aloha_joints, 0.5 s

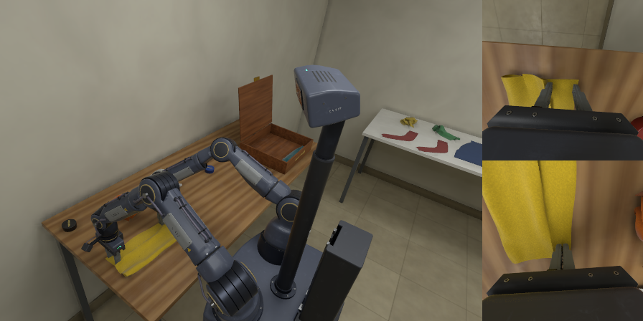R joints -10 71 10 64 -35 58 -51, 579 -36 18, -3 0 -100, 100 -5 -3, 2. L joints -17 67 -37 72 19 48 -106, 587 211 14, 0 0 -100, 100 -5 0, 40. Torso joints 592. Base. Camera -144 619 1006, 40 -73 -55, -84 -54 11
[-0.291, 1.171, -0.645, 1.249, 0.324, 0.837, -1.841, 0.36, -0.167, 1.235, 0.177, 1.115, -0.603, 1.009, -0.895, 0.02, 0.592, 0.000, 0.000, 0.000]

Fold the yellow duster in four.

[-0.293, 1.168, -0.642, 1.271, 0.323, 0.826, -1.844, 0.23, -0.167, 1.235, 0.177, 1.115, -0.603, 1.009, -0.895, 0.03, 0.592, 0.000, 0.000, 0.000]
